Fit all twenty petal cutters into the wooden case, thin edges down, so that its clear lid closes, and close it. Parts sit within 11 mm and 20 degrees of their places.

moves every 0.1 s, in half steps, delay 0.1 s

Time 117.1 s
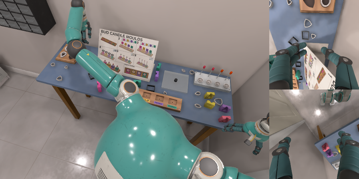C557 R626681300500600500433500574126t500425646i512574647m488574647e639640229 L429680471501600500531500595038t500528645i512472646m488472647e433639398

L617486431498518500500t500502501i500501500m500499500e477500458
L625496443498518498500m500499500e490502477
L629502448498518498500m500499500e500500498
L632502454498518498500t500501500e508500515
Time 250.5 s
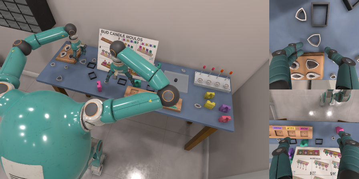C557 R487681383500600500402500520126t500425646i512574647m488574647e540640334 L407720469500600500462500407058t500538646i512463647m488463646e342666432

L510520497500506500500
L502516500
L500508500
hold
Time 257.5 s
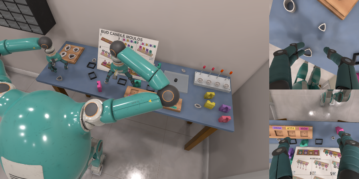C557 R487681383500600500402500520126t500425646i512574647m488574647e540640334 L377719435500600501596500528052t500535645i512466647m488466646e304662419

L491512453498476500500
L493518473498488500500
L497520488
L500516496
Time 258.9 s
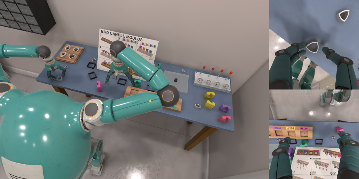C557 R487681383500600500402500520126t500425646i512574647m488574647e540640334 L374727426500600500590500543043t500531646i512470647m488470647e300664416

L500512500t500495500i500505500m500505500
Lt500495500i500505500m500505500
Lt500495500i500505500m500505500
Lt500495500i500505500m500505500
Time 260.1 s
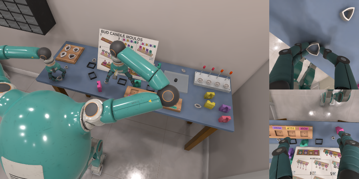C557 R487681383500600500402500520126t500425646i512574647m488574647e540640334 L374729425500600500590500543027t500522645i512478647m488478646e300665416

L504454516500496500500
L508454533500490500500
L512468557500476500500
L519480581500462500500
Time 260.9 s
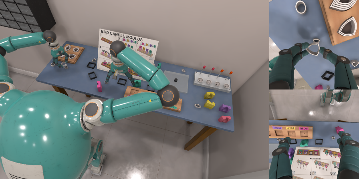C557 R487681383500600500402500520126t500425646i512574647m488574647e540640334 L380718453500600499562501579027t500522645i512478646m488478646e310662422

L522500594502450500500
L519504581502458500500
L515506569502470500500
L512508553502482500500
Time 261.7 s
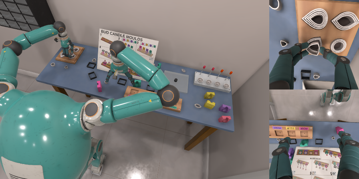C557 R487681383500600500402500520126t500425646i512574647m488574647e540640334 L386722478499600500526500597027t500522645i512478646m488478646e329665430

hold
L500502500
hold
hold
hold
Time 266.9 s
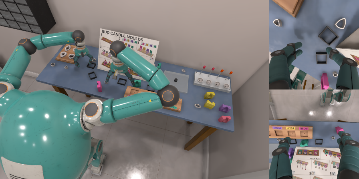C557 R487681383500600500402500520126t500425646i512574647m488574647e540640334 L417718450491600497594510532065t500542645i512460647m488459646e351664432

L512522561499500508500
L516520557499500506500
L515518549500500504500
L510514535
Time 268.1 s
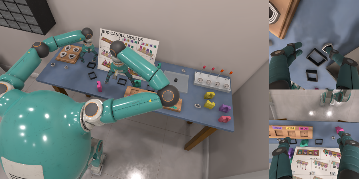C557 R487681383500600500402500520126t500425646i512574647m488574647e540640334 L421727468484599495593517531065t500542645i512460647m488459646e368668430

L497500506
L495498511
L494500515
L494500517
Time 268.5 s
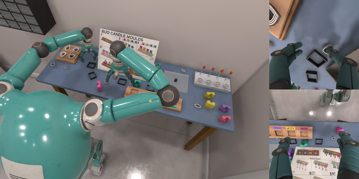C557 R487681383500600500402500520126t500425646i512574647m488574647e540640334 L420727470484599495593517532065t500542645i512460647m488459646e368668430

L494500517
L495500513
L497500508
L499498506
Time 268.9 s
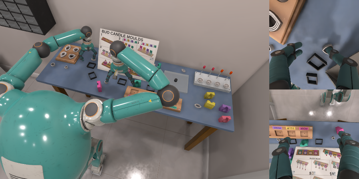C557 R487681383500600500402500520126t500425646i512574647m488574647e540640334 L419727473484599495593517532065t500542645i512460647m488459646e370668429

L498496504
L498494504
L498492504
L500488502
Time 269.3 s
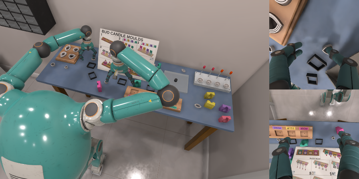C557 R487681383500600500402500520126t500425646i512574647m488574647e540640334 L418727474484599495593517532065t500542645i512460647m488459646e370667429

L500484502
hold
L498496500
hold
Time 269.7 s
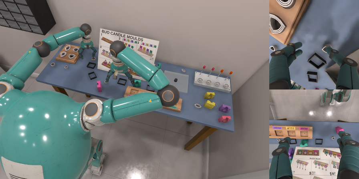C557 R487681383500600500402500520126t500425646i512574647m488574647e540640334 L418724474484599495593517531065t500542645i512460647m488459646e371666429

hold
L502498500t500496500i500504500m500504500
L504494500502500498500t500488500i500512500m500512500
L504490500t500488500i500512500m500512500
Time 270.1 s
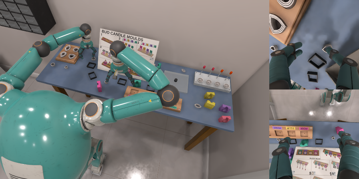C557 R487681383500600500402500520126t500425646i512574647m488574647e540640334 L418724474484599495593517532064t500541645i512460647m488460646e370666429

L502490502500500498500t500488500i500512500m500512500
L504490502500500496500t500499500i500501500m500501500
L508492501501500494500t500495499i500504499m500504499
L512494501503500494500t500495500i500505500m500505500
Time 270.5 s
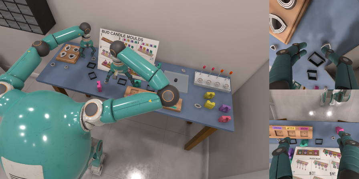C557 R487681383500600500402500520126t500425646i512574647m488574647e540640334 L419722475486599495594515532039t500529645i512472647m488472646e370665429

L514494501503500494500t500496500i500505500m500504500
L516494502501500494500t500497500m500504500
L518496502501500494500t500497500i500502500m500502500
L526502503503498490500t500499500i500501500
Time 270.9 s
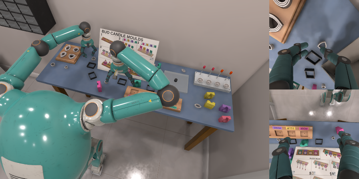C557 R487681383500600500402500520126t500425646i512574647m488574647e540640334 L422720475491600497594510532032t500525645i512476647m488475646e370664429

L533508505504498485500t500498500i500503500m500502500
L524514503505500489500t500501500i500499500m500500501
L514516501503500494500i500499500
L506514501i500499500
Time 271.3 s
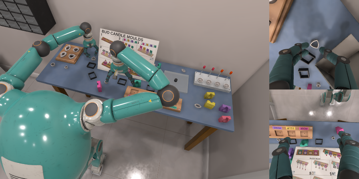C557 R487681383500600500402500520126t500425646i512574647m488574647e540640334 L428722476499600500594501533028t500523645i512478647m488477646e370665429

hold
L500502500
hold
hold
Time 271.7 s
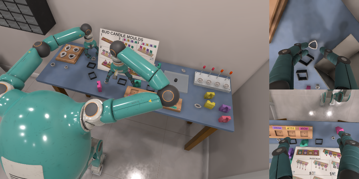C557 R487681383500600500402500520126t500425646i512574647m488574647e540640334 L429724476500600500594500533030t500524645i512477647m488477647e370666429

L500504500
L500508500500498500500
L500516500500496500500
L500520500
L500522500
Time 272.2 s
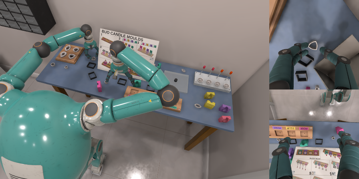C557 R487681383500600500402500520126t500425646i512574647m488574647e540640334 L429725476500600500594500534030t500524645i512477647m488477647e370667429

L500520500
L500516500
L500510500
hold
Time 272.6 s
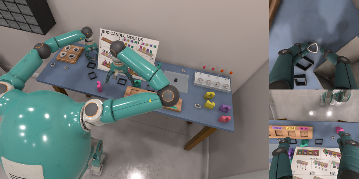C557 R487681383500600500402500520126t500425646i512574647m488574647e540640334 L429730476500600500594500535030t500524645i512477647m488477647e370669429

L500502500
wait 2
Lt500497500i500504500m500506499
Lt500496500i500505500
Lt500496500i500505500m500506499
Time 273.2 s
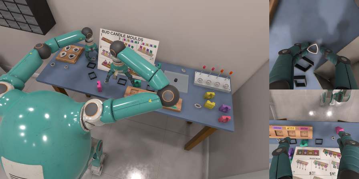C557 R487681383500600500402500520126t500425646i512574647m488574647e540640334 L429730476500600501594500535029t500524645i512478647m488477647e370670429

Lt500496500i500505500m500505500
Lt500501500i500505500m500505500
Lt500499500i500501500m500501500
Lt500495499i500503499m500502499
Lt500490497i500504498m500503498
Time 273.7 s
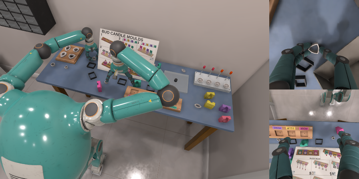C557 R487681383500600500402500520126t500425646i512574647m488574647e540640334 L429730476500600501594500535022t500522646i512483647m488484647e370670429

Li500506498m500505498
Lt500491497i500507498m500507498
Li500508497
hold
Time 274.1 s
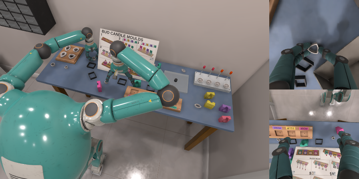C557 R487681383500600500402500520126t500425646i512574647m488574647e540640334 L429730476500600501594500535019t500519645i512482647m488483646e370670429

hold
L498480500
L492458501500498500500
L480450502500492500500
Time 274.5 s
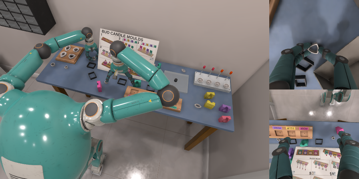C557 R487681383500600500402500520126t500425646i512574647m488574647e540640334 L429729476500600500594500535019t500519645i512483646m488484646e370669429

L462456502500482500500
L436468503500464500500
L414482505500448498500
L398494507498436498500
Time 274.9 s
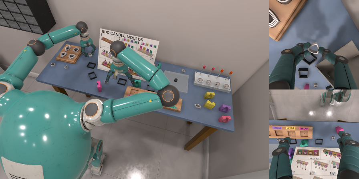C557 R487681383500600500402500520126t500425646i512574647m488574647e540640334 L421720476500600501588500548019t500519645i512483646m488484646e361664431

L392498507498432500500
L402502504498438500500
L414502505500446500500
L432504503500462500500
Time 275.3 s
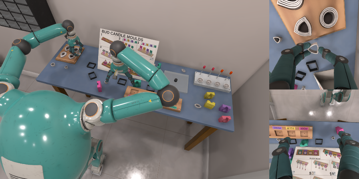C557 R487681383500600500402500520126t500425646i512574647m488574647e540640334 L399719478500600501556499583019t500519645i512483646m488484646e340664432

L442506504498474502500
L464516502498488502500
L486520501500496500500
L496516500
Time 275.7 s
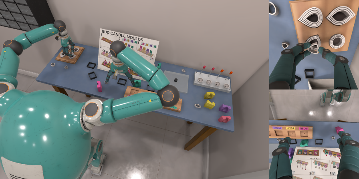C557 R487681383500600500402500520126t500425646i512574647m488574647e540640334 L386720478500600500538500593019t500519645i512483646m488484646e330665430

L498508500
hold
hold
hold
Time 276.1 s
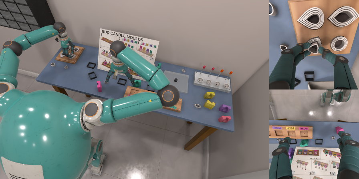C557 R487681383500600500402500520126t500425646i512574647m488574647e540640334 L386723478500600500537500593019t500519645i512483646m488484646e329666430

L500502502
L498504502500502500500
L498506500
L498506500
hold
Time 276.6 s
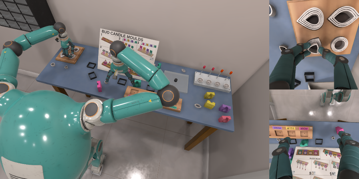C557 R487681383500600500402500520126t500425646i512574647m488574647e540640334 L386724478500600500538500592019t500519645i512483646m488484646e329667430

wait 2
L500502500t500496499i500503499m500503499
Lt500501500i500501500m500501500
Lt500501500i500499500m500498500
L500498500t500502500i500497500m500497500
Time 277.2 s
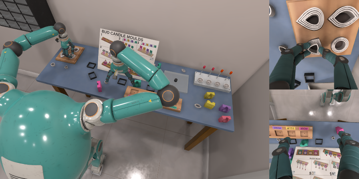C557 R487681383500600500402500520126t500425646i512574647m488574647e540640334 L385724479500600500538500592020t500520645i512483647m488483646e329667430

L500496500t500503500i500496500m500496500
L500492500t500508500i500491500m500490500
L500482496i500491500m500490500
L497476486
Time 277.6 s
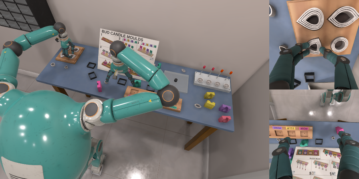C557 R487681383500600500402500520126t500425646i512574647m488574647e540640334 L385723478500600500538500592029t500524646i512478647m488479647e329667430

L492482465500494500500
L488494439500488500500m500499500
L482500421500482500500
L481500418500480500500e443490478
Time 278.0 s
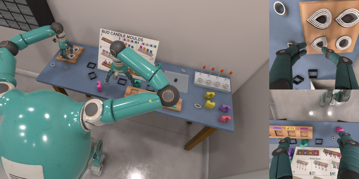C557 R487681383500600500402500520126t500425646i512574647m488574647e540640334 L384720471500600501534499594041t500529646i512472647m488471647e323665428

L484504425498482500500e456488481
L488508443498488500500
L492514467498494500500
L496520484
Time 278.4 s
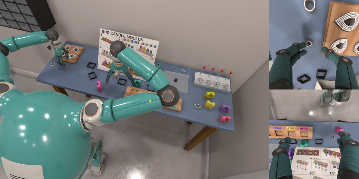C557 R487681383500600500402500520126t500425646i512574647m488574647e540640334 L381720456500600501522499597041t500529646i512471647m488471647e313663424

L500516496498498500500
L500508498
L500502500
hold
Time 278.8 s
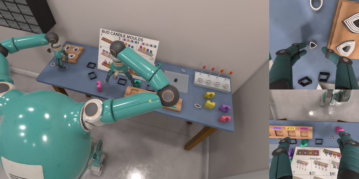C557 R487681383500600500402500520126t500425646i512574647m488574647e540640334 L380723453499600500521500598041t500529646i512471647m488471647e312664423

hold
L498512498t500495500i500505500m500505500
L498522498
L498526498t500495500i500505500m500505500
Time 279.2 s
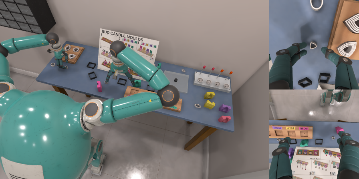C557 R487681383500600500402500520126t500425646i512574647m488574647e540640334 L380725453499600500521500598037t500527646i512473647m488473647e312665423

L500524500t500495500i500505500m500505500
L500518500t500495500i500505500m500505500
L500512500t500495500i500505500m500505500
Lt500495500i500505500m500505500
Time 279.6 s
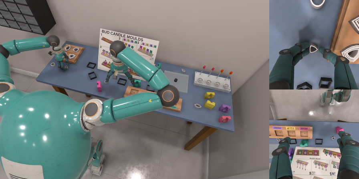C557 R487681383500600500402500520126t500425646i512574647m488574647e540640334 L380730453499600500521500598025t500521646i512479647m488479647e312667423

Lt500495500i500505500m500505500
Lt500495500i500505500m500505500
Lt500499500i500501500m500501500
Lt500496498i500502499m500503499
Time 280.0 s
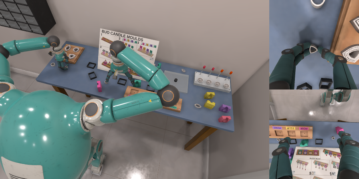C557 R487681383500600500402500520126t500425646i512574647m488574647e540640334 L380730453499600500521500598018t500518646i512483647m488482647e312667423

hold
Lt500494498i500504499m500505499
Lt500495499
L500498500
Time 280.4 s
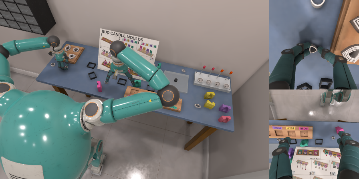C557 R487681383500600500402500520126t500425646i512574647m488574647e540640334 L380730453499600500521500598018t500517646i512483647m488482647e312667423

L500482502
L500466504500504500500
L503458512500514500500
L506460523500528500500
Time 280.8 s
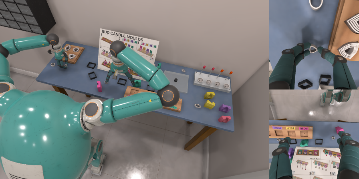C557 R487681383500600500402500520126t500425646i512574647m488574647e540640334 L380725454500600500523500597017t500518646i512483647m488483647e312666423

L510470539500550500500
L513482551500570500500
L516494559500582500500
L516498561502584500500
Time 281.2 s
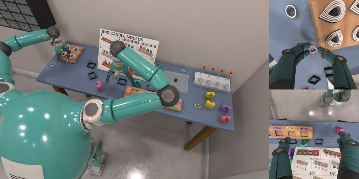C557 R487681383500600500402500520126t500425646i512574647m488574647e540640334 L382720463500600500560500580017t500518646i512483647m488483647e316664425

L514500555502576500500
L511500547500566500500
L510502541500550500500
L510504535502534500500
